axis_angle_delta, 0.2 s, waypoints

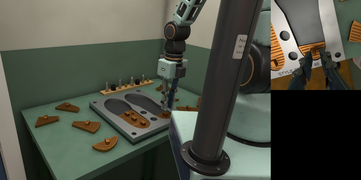R 332 126 926, 1 0 -100, 59 -80 1, 21. Base. Camera -376 280 1284, 92 -3 -39, -1 -100 5

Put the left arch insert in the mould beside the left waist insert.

position: 2.0 -2.5 0.5; rotation: 0.00 0.00 -1.00 7.0; gripper: 2.8
